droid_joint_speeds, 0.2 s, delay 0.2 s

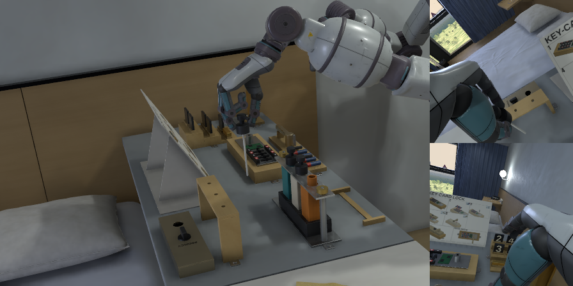R joints 22 38 -19 131 24 -60 47, 612 -135 273, 37 40 -84, 92 0 40, 119, tips 21 -14 152, 30 130 154, 6 130 154. L joints 53 44 -13 81 33 -83 19, 800 557 297, 0 1 -100, -95 -31 -1, 14, tips 22 -34 153, 23 -80 155, 9 -55 79. Torso joints 557. Camera 758 1831 737, 8 -93 -36, -99 -5 -10

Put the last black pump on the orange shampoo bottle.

[0.00, 0.00, 0.00, 0.00, 0.00, 0.00, 0.00, 0.00, 0.000, 0.000, 0.000, 0.000, 0.000, 0.000, 0.000, 0.000, 0.000, -0.07, 0.18, 0.13, -0.17, 1.01, -0.09, -1.50, 1.00, 0.000, 0.000, 0.000, 0.000, 0.000, 0.000, 0.000, 0.000, 0.000, 0.000]
